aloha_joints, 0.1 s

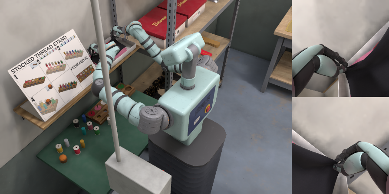R joints 56 17 4 81 37 -84 35, 682 -220 486, 47 9 -88, 88 -1 47, 0, tips 14 35 103, 19 46 105, 4 47 104. L joints 91 22 -69 67 53 -83 99, 663 -22 481, 47 2 -88, -88 -4 -47, 0, tips 13 -38 103, 21 -45 105, 3 -43 103. Torso joints 399. Base. Camera -491 890 1544, 45 -54 -71, -78 -62 -2
[1.593, 0.379, -1.206, 1.168, 0.918, -1.442, 1.724, 0.00, 0.013, -0.038, 0.103, 0.021, -0.045, 0.105, 0.003, -0.043, 0.103, 0.982, 0.305, 0.074, 1.418, 0.642, -1.469, 0.619, 0.00, 0.014, 0.035, 0.103, 0.019, 0.046, 0.105, 0.004, 0.047, 0.104, 0.399, 0.000, 0.000, 0.000]

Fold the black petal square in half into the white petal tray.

[1.589, 0.360, -1.213, 1.122, 0.898, -1.399, 1.704, 0.00, 0.015, -0.054, 0.095, 0.017, -0.031, 0.099, 0.004, -0.040, 0.102, 0.983, 0.307, 0.063, 1.375, 0.624, -1.413, 0.600, 0.00, 0.015, 0.052, 0.095, 0.017, 0.031, 0.098, 0.004, 0.042, 0.102, 0.399, 0.000, 0.000, 0.000]
